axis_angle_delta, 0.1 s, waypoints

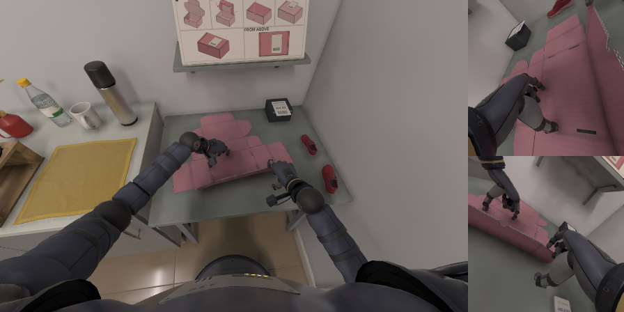R 456 -169 66, 36 14 -92, 92 13 37, 42, tips 15 7 122, 15 86 121, 6 44 74, -10 40 66, -21 39 60. L 579 37 16, 1 0 -100, -63 78 -1, 56, tips 11 3 123, 14 -93 125, 6 -43 73, -10 -40 65, -21 -39 59. Base. Head -3 54. Camera 117 -4 671, 59 -3 -81, -5 -100 0

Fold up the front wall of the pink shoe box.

right position: -0.5 0.8 -0.3; rotation: 0.81 -0.26 0.52 2.8; gripper: 3.5; thumb: 0.1 0.7 0.0; index: 0.1 -0.6 0.2; middle: 0.0 0.0 -0.2; ring: 0.0 0.0 -0.1; little: 0.0 0.0 0.0
left position: -0.7 0.3 -2.4; rotation: 0.03 0.55 -0.84 1.8; gripper: 4.0; thumb: 0.3 -0.4 0.1; index: 0.2 0.1 0.1; middle: 0.0 0.0 0.0; ring: 0.0 0.0 -0.1; little: 0.0 0.0 0.0
base: 0.0 0.0 0.0
head: -1.1 0.5
